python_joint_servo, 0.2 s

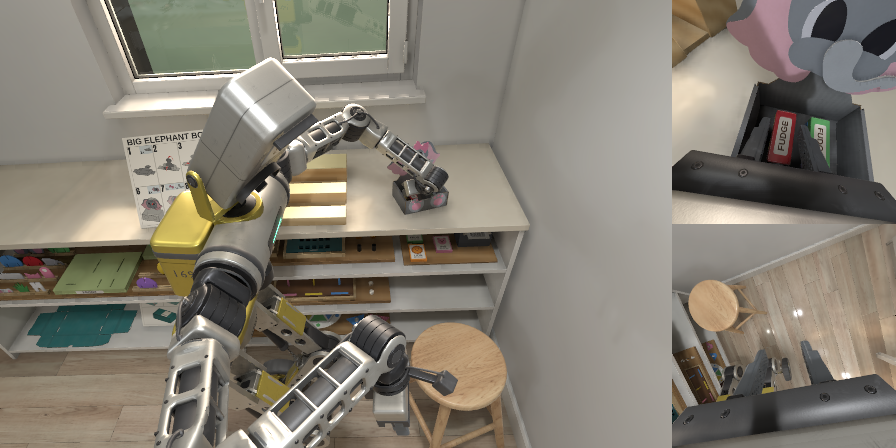R joints 131 73 -120 127 -85 83 52, 373 -290 216, 21 0 -98, 0 -100 0, 46. L joints 90 57 -122 77 -114 91 139, 415 538 45, -26 65 -72, 93 37 0, 39. Torso joints 337. Base. Camera 336 -603 923, -12 73 -67, 99 11 -5
right.servo_j([2.280, 1.280, -2.091, 2.224, -1.483, 1.457, 0.899])
right.gripper.move(0.046)
left.servo_j([1.571, 0.994, -2.125, 1.349, -1.998, 1.589, 2.423])
left.gripper.move(0.039)
torso.move(0.337)
base.move(0.000, 0.000, 0.000)

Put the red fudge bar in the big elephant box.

right.servo_j([2.280, 1.280, -2.092, 2.222, -1.483, 1.456, 0.898])
left.servo_j([1.654, 1.019, -2.100, 1.407, -1.993, 1.682, 2.396])
